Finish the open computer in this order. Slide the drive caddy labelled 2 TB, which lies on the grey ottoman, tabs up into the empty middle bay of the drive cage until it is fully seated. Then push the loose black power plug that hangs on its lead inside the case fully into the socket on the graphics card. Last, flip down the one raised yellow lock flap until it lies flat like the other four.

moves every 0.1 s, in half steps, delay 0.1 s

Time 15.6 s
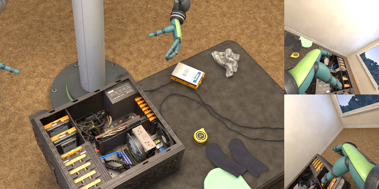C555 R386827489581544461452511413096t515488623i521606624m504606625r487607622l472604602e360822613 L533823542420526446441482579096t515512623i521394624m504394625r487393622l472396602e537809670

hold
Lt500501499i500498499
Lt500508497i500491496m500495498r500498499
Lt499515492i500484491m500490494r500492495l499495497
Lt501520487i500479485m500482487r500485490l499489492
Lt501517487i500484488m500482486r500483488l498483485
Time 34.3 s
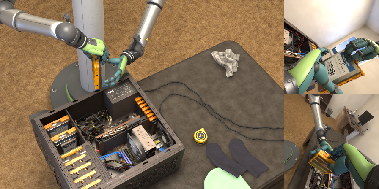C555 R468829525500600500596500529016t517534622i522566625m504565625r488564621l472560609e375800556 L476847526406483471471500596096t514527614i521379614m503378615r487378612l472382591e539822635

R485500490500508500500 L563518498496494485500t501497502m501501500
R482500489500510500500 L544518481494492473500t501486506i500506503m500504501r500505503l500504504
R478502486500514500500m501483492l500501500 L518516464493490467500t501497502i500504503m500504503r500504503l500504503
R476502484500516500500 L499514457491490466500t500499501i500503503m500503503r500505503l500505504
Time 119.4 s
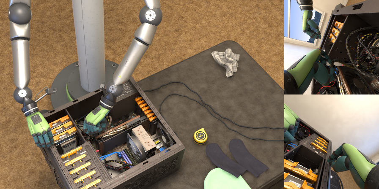C555 R424882456526589463547455424000t511546621i522548625m503554626r487551622l473553610e388810564 L468894473517588456587507548006t518468607i518440609m506455563r490458556l478458551e520797556

L521508485512480478500
L521508485512480478500e432466471
L519508485509484479500e433482485
L514506488507488483500e444492495
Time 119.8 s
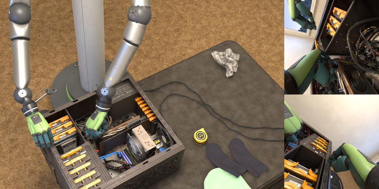C555 R424882456526589463547455424000t511546621i522548625m503554626r487551622l473553610e389809563 L472897472536588468579489560006t520468607i518440608m506455563r490457556l478458551e506790549

L510500487504492488500
hold
hold
hold
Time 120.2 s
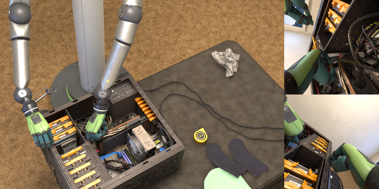C555 R424882456526589463547455424000t511546621i522548625m503554626r487551622l473553610e389809563 L473897471541586472576484563006t520469608i518440608m506455563r490457556l478458551e501789549

hold
L505500497
L503502496t500480487
L503504496
L505504497e501514508
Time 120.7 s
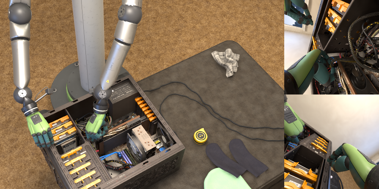C555 R424882456526589463547455424000t511546621i522548625m503554626r487551622l473553610e388810563 L473897471541586472576484563006t520469608i518440608m506455563r490457556l478458551e499790550

L507504497
L507506497
L507506497
L507508497
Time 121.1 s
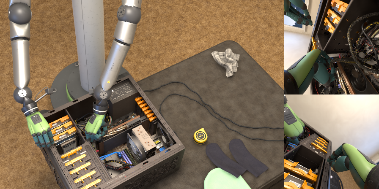C555 R424881456526589463547455424000t511546621i522548625m503554626r487551622l473553610e388810563 L473898471541587471577485562006t520469607i518440608m506455563r490457556l478458551e499792552

hold
hold
hold
L510502500500500500500
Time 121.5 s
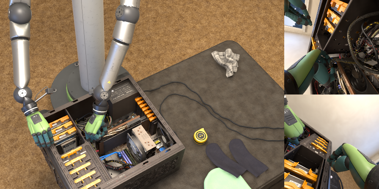C555 R424881456526589463547455424000t511546621i522548625m503554626r487551622l473553610e388810564 L472899470541586471577484562006t519469607i519440608m506455563r490457556l478458551e498793552

L512498502498502502500
L510498502497504504500e539498496
L508498501497506506500e532504501
L508500499499508504500e524504502
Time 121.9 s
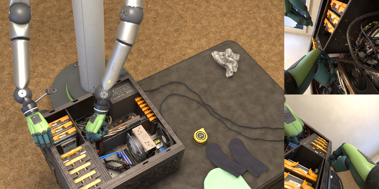C555 R424882456526589463547455424000t511546621i522548625m503554626r487551622l473553610e388810564 L473898471538587469579487560006t520469607i518440608m506455563r490457556l478458551e504792551

L507500497499506504500e518504503
L507500497498504502500e512504502
hold
hold
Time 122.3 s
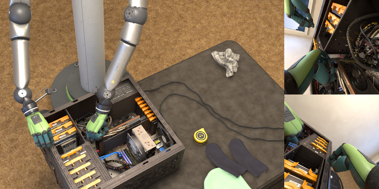C555 R424882456526589463547455424000t511546621i522548625m503554626r487551622l473553610e389809563 L473898470535587467581490558006t520469607i518440608m506455563r490457556l478458551e506793552

hold
L509500497
L511502496
L511502496
L509502495
